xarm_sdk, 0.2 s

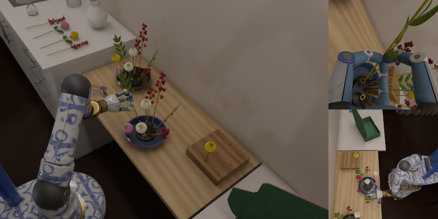R 565 324 952, 98 1 -22, 14 -79 60, 1, tips 0 -10 133, 7 5 133, -6 5 133. Base. Camera 39 -532 1911, 46 53 -72, 79 -60 6
arm.set_servo_cartesian([565.1, 324.1, 951.9, 109.9, -50.2, 75.0])
arm.set_gripper_position(6)
arm.move_thumb(0.0, -9.7, 132.9)
arm.move_index(6.7, 4.7, 132.9)
arm.move_middle(-6.1, 4.7, 132.5)
base.move(0.0, 0.0, 0.0)

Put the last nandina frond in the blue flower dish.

arm.set_servo_cartesian([564.9, 321.5, 948.8, 110.1, -50.3, 74.8])
arm.set_gripper_position(0)
arm.move_thumb(0.0, -5.2, 130.1)
arm.move_index(2.6, 1.2, 129.7)
arm.move_middle(-2.3, 1.1, 129.4)
base.move(0.1, 0.1, 0.0)
